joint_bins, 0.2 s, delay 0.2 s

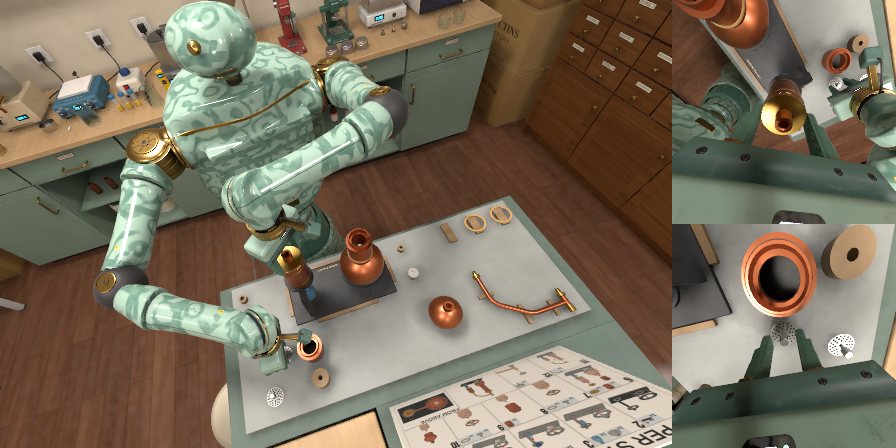R joints 85 35 -88 85 -132 102 -60, 543 -196 44, 0 -1 -100, 98 -19 0, 32. L joints 115 -1 -90 81 -110 112 -100, 434 -77 248, -1 0 -100, 56 -83 0, 57. Torso joints 311. Base. Camera 779 -60 804, -54 16 -83, 47 88 -13

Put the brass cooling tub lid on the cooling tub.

128 128 128 127 128 128 128 15 128 129 128 129 128 128 129 170 128 128 128 128
